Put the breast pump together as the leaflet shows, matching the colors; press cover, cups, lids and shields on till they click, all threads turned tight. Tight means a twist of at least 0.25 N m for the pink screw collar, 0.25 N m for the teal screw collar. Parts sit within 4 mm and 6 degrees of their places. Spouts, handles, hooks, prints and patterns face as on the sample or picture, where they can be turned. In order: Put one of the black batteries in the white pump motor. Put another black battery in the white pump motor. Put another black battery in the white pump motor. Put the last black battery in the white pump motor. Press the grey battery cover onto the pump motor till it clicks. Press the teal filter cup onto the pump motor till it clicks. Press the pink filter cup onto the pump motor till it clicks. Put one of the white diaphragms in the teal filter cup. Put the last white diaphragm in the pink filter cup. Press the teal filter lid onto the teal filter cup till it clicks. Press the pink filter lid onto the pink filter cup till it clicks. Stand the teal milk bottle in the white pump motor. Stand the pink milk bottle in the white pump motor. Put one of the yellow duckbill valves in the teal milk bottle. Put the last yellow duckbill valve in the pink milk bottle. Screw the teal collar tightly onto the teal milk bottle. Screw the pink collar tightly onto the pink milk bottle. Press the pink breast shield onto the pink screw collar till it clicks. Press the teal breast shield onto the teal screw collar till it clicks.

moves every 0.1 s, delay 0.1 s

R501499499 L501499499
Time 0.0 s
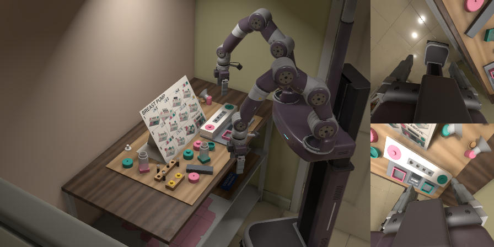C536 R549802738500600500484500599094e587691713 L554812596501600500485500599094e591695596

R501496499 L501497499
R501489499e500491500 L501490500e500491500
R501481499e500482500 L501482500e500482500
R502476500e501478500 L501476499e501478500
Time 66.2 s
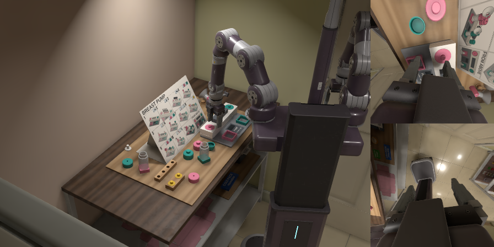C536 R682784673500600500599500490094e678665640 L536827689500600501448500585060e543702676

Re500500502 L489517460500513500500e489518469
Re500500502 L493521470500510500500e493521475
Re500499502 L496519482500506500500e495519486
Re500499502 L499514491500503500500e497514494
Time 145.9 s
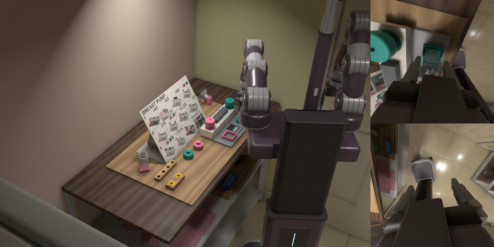C536 R673784665500600500600500493094e670663635 L581834729500600500585500447057e578718691

L500495499
L500487499
L500480499
L500475499
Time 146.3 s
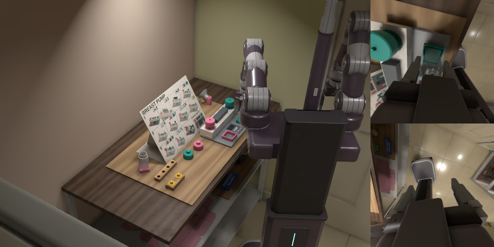C536 R673784665500600500600500493094e670663635 L581831729500600500585500447057e578714690

L497472496
L493470491500499500500
L483475482500497500500
L471485471500494500500
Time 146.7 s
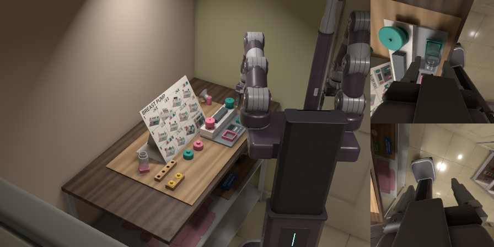C536 R673784665500600500600500493094e670663635 L579819727500600501585500448057e575703685

L464493464499493500500
L461496462499493500500
L460497463499493501505
L460498463499492501500
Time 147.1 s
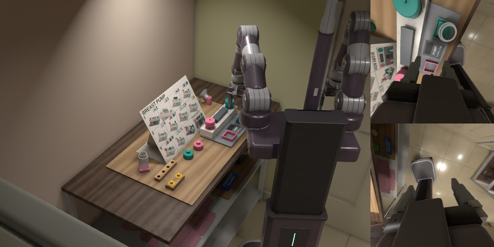C536 R673784665500600500600500493094e670663635 L563816712500600501590500457057e564695680

L461498463500492500500
L460498464500493500500
L459498464499493501500
L459498465499493501500
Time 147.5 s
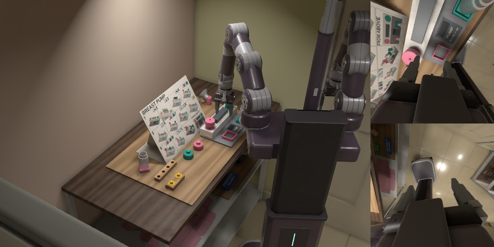C536 R673784665500600500600500493094e670663635 L543815695501600501595500469062e551691674

L458498465499493501500
L458498465499493501500
L458497466500492501500
L457497467500492500500
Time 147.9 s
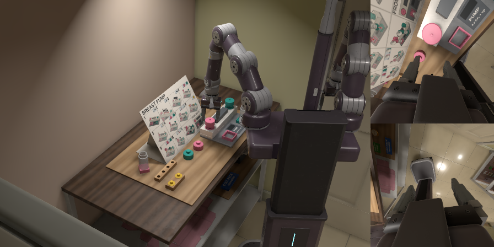C536 R673784665500600500600500493094e670663635 L527814682500600501598500478062e536689664

L457498467499493500500
L456498467499493501500
L456498468499493501500
L456497469499493501500
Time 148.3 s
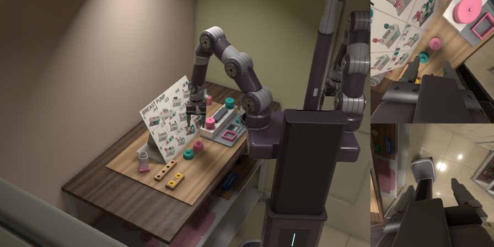C536 R673784665500600500600500493094e670663636 L506813667501600501600499490062e524690653

L456497469500492501500
L455497470500492501500
L454498471499493501500
L454498472499493501500
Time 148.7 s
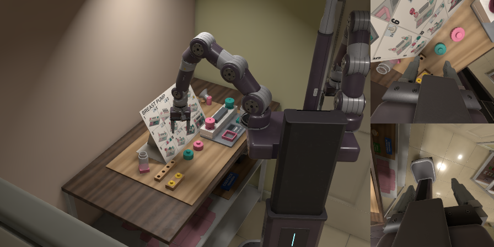C536 R673784665500600500600500493094e670663635 L489812656501600501600499500062e514692641

L454498472499493501500
L454500473499493501500
L453504474500493501500
L454508475500493501500
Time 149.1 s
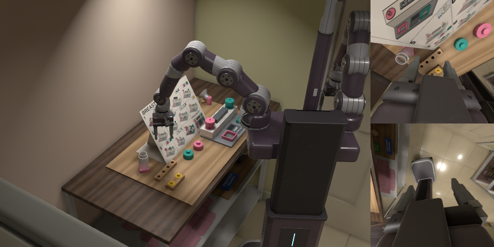C536 R673784665500600500600500493094e670663635 L468813645501600500599499511062e505699632

L457510477500493501500
L463510481499494501500
L472510486499496501500
L483510492500497501500
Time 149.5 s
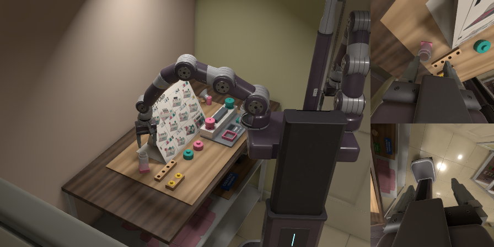C536 R673784665500600500600500493094e670663635 L451817636501600500598499520062e498711627

L492508496
hold
L500500499
hold
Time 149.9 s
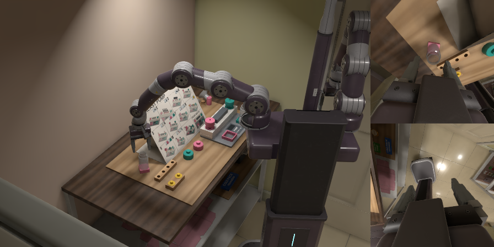C536 R673784665500600500600500493094e670663636 L447820635501600500597499522062e497714626

hold
hold
L501499500
L501499501
hold
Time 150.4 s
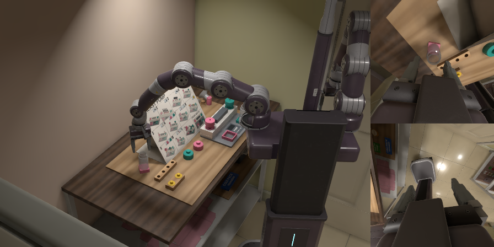C536 R673784665500600500600500493094e670663635 L447820635500600500597500522062e497714626

hold
hold
L504505499500499500500
L506511498500497501500
L505515498
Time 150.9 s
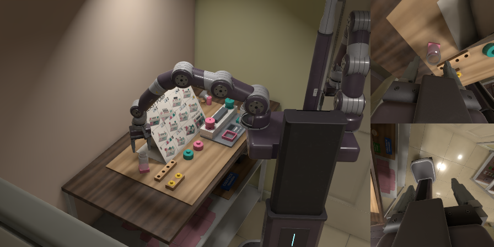C536 R673784665500600500600500493094e670663635 L448822635500600500597500523062e497715626

L503516499500499500500
L501516500
L500516500
L500516500
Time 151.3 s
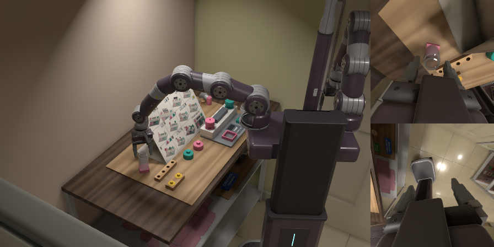C536 R673784665500600500600500493094e670663635 L449830634500600500597500525062e495721627

L502516499
L501513499
L501510500
L501505500
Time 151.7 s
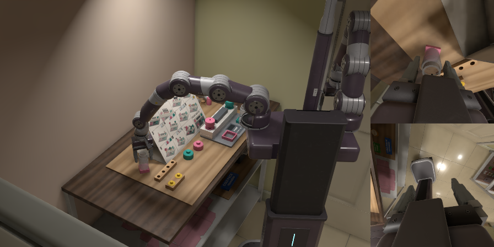C536 R673784665500600500600500493094e670663635 L449836634500600500597500525062e494727627

hold
hold
L501499500500500500482
hold
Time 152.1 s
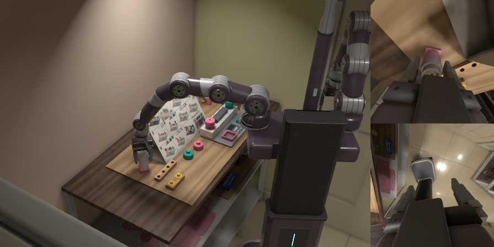C536 R673784665500600500600500493094e670663635 L449837634500600500597500525046e494727627

hold
hold
L501499499500500500496
hold
hold
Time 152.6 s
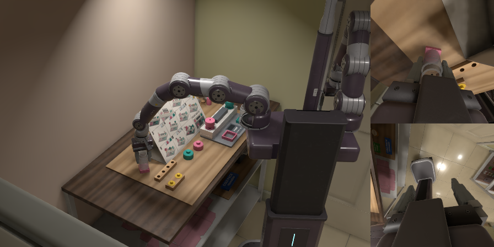C536 R673784665500600500600500493094e670663636 L449837634500600500597500525047e494727627

L501491500
L503482499
L512474497500502500500
L523468495500504500500
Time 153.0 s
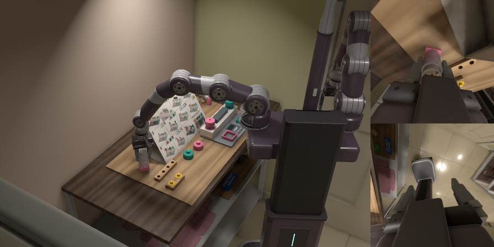C536 R673784665500600500600500493094e670663635 L451831634500600500597500524047e496720626

L531463499500506500500
L536462505500507499500
L541467511499508499500
L544475516499509499500
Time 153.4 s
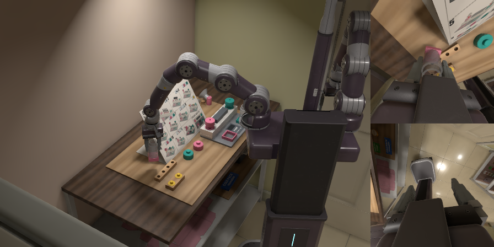C536 R673784665500600500600500493094e670663636 L466816636499600500599501514047e504700628

L546485521500509499500
L548494524500510499500
L548500525500510499500
L548503526500510499500
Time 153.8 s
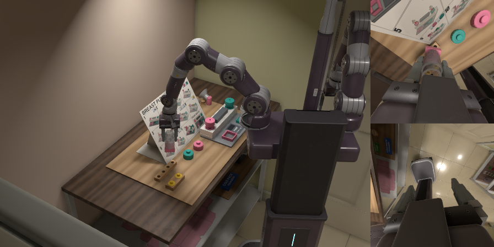C536 R673784665500600500600500493094e670663635 L486812645499600499600501500047e513691636

L548504527501510499500
L547503528501510499500
L547503529500510499500
L547504529500510499500
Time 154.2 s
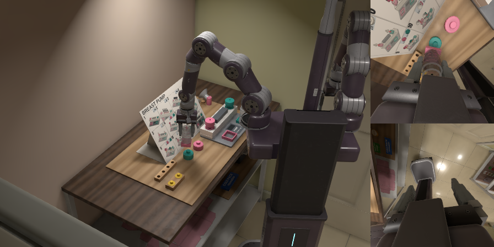C536 R673784665500600500600500493094e670663635 L506814657499600499599500484047e522689647

L547503530501510499500
L546503530501511499500
L546504530500511500500
L546504530500510500500
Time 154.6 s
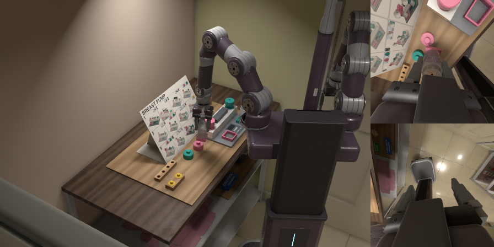C536 R673784665500600500600500493094e670663635 L528816672500600499594500467047e534690660

L545503531500510500500
L546504530500510499500
L546507530500510499500
L543510529501510500500
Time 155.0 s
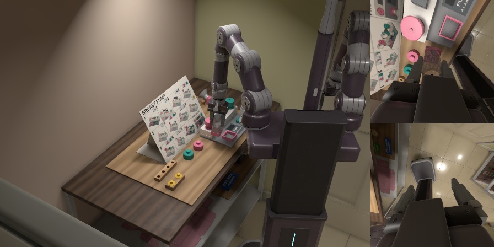C536 R673784665500600500600500493094e670663635 L547819685500600499589500454047e550692672

L537514526501508500500
L530517520501507499500
L520516512
L510513506500502500500
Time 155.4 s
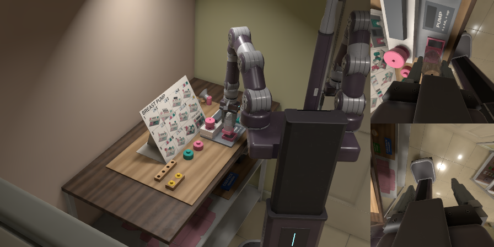C536 R673784665500600500600500493094e670663635 L557825692500600499585500447047e560699679

L504507502500501500500
hold
hold
hold
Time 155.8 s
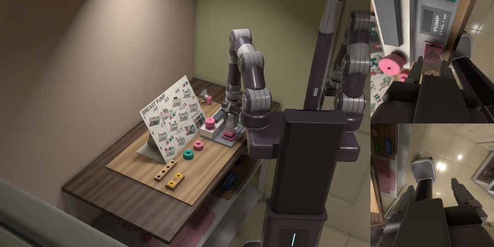C536 R673784665500600500600500493094e670663635 L558827693500600499584500446047e561701680

hold
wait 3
L500501499
L500503499500499499500
L500504499
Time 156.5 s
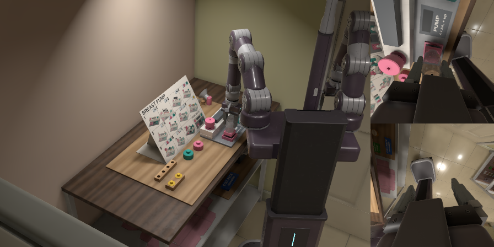C536 R673784665500600500600500493094e670663635 L558828693500600499585499447047e560702681

L500504499501499499500
L500504499
L500504499
L501504498
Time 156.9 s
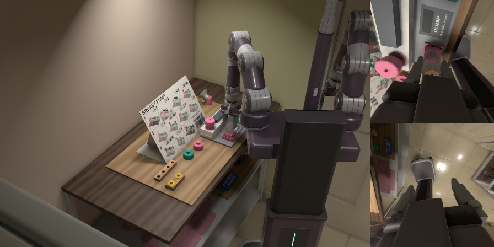C536 R673784665500600500600500493094e670663635 L558830693501600500585499447047e560704681

L501504499
L500505499
L500505500
L500504499
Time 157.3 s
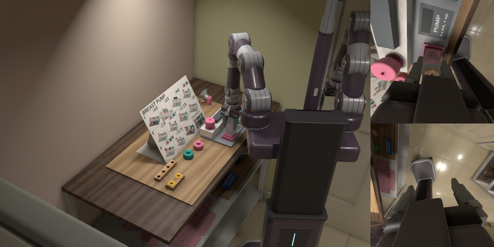C536 R673784665500600500600500493094e670663635 L558833693501600500585499447047e560706681

L500504498
L500502499
L500501499
hold
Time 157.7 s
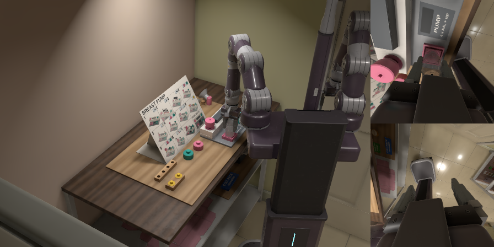C536 R673784665500600500600500493094e670663635 L558834693501600500585499447047e560707681

hold
L500499499
hold
hold
hold
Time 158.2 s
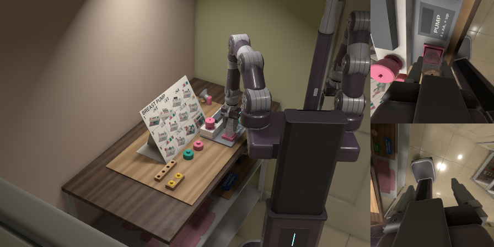C536 R673784665500600500600500493094e670663635 L558834693501600500585499447047e560707681

L500500499500500500510
hold
hold
L500499499
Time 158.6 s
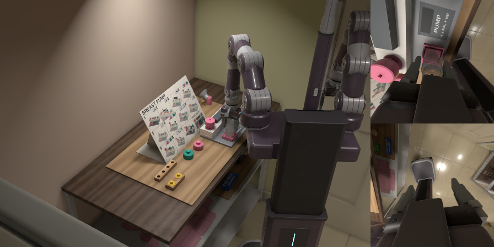C536 R673784665500600500600500493094e670663635 L558834693501600500585499447057e560707681

hold
L501494499
L501487499500500501500
L500480499
L500475498
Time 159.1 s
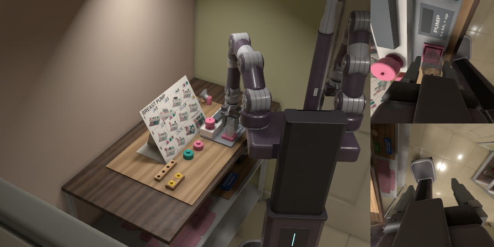C536 R673784665500600500600500493094e670663635 L558830693501600500585499447057e560702681

L495472496500498500500
L487471491500495500500
L475479484500491500500
Re499500500 L462491476499487500500e469490488
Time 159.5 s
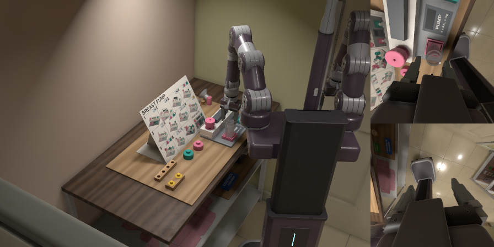C536 R673784665500600500600500493094e670663635 L554818691500600501588500452057e556692674

L456500470499485500500
L455506468500484500466
L456508466500484500500
L458508464500484500500
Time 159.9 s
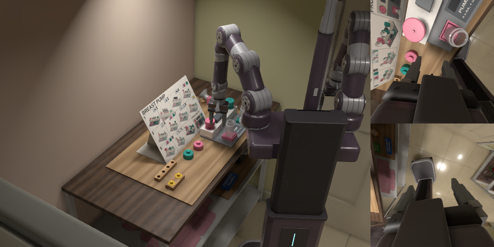C536 R673784665500600500600500493094e670663635 L533819677501600500597499476023e539693667

L461509462500484501500
L462510460500484501500
Re500500501 L463511459500483501500e466511468
L465511458500483500500
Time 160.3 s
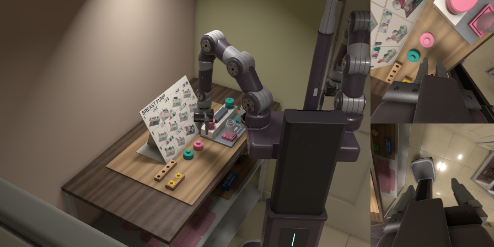C536 R673784665500600500600500493094e670663635 L517822663501600500600499497023e524696654

L467510457500484500500
L469509455500484501500
L470509454500484501500
L472510454500484501500
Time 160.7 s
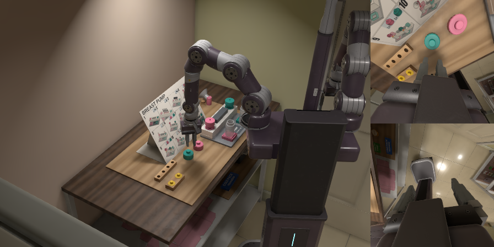C536 R673784665500600500600500493094e670663636 L503826645501600500598499522023e511700638

L473509453500484501500
L474509452500484501500
L476509451500484500500
L478509450500484500500
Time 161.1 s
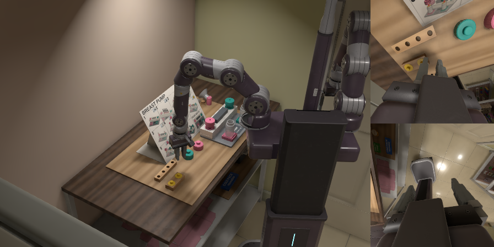C536 R673784665500600500600500493094e670663636 L491831625501600501590499544023e504705621

L482508453499485501500
L486508459499487501500
L491509471499491501500
L495510483499495500500
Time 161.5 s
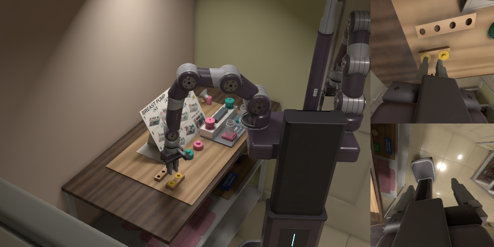C536 R673784665500600500600500493094e670663636 L482835606500600501578499563023e501710607

L498507492499497500500
L500503497
hold
hold
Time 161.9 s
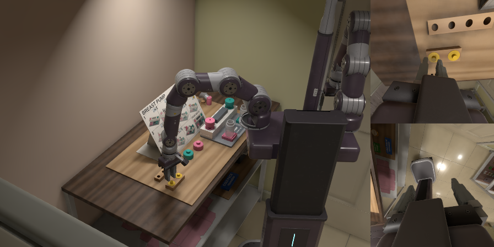C536 R673784665500600500600500493094e670663636 L482837604501600500576499565023e501712606

L501499500
hold
hold
L501499501
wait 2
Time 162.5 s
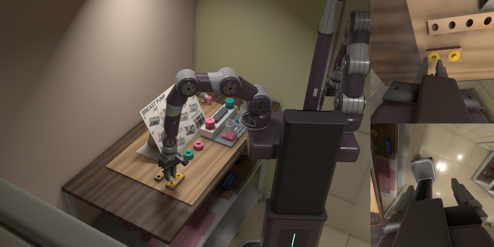C536 R673784665500600500600500493094e670663636 L482837604500600500576500565023e501712606

L503503501
L505508501
L505512501
L503513501500501501500
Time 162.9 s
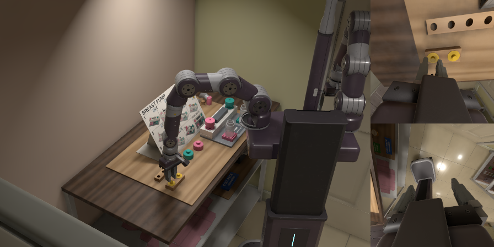C536 R673784665500600500600500493094e670663636 L483840604501600500576499565023e500715606

L501511501
L501508500
hold
L501500500
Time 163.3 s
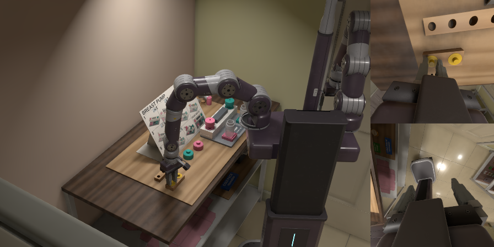C536 R673784665500600500600500493094e670663636 L483844604500600500577500564023e499719606

hold
L501499500500500500488
hold
hold
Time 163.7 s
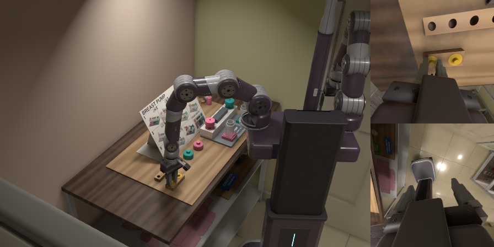C536 R673784665500600500600500493094e670663636 L483844604500600500577500564013e499719606

hold
L501499500500500500497
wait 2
L501492500
L501483501
L503474505
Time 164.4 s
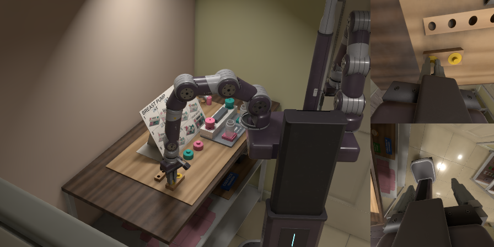C536 R673784665500600500600500493094e670663636 L483841605500600500577500564013e500715606

L506470511
L512474525500502500500
L518480539501503500500
L521485546501503500500
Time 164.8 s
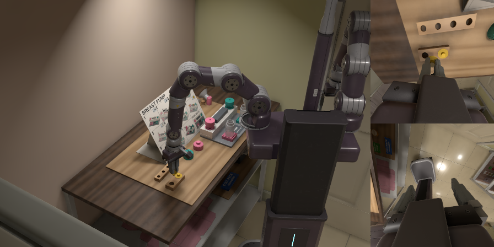C536 R673784665500600500600500493094e670663636 L488830615499600500578500562013e504704615

L523488548500503499500
L524489548500503499500
L525489547500503500500
L525489546500503500500
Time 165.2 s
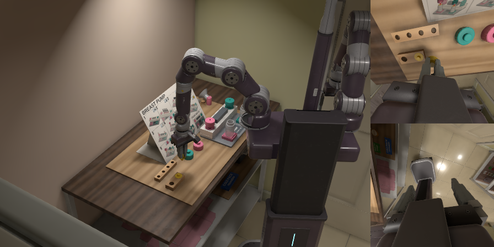C536 R673784665500600500600500493094e670663635 L498825635499600500581500559013e510699632

L526489545500504499500
Re500501500 L527489545500504499500e520489539
Re500500499 L528488545500503500500e521489539
Re500500499 L529488544500503500500e525490538
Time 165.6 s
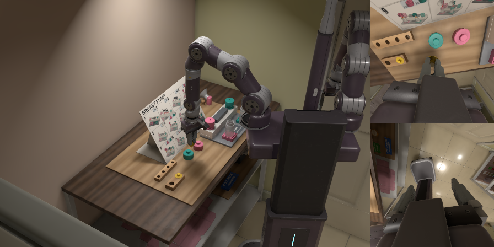C536 R673784665500600500600500493094e670663635 L512820657500600500584500554013e518694649

L529488544500503500500e529490534
L530488543500503500500
L531488543500504500500
L532488543500504500500
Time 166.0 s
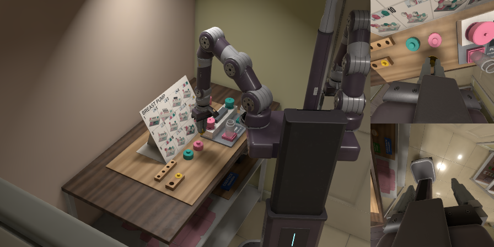C536 R673784665500600500600500493094e670663636 L525816675500600500587500550013e532690663

L534489541500503500500
L536490539501503499500
L536491539501503499500
L537492538501503499500
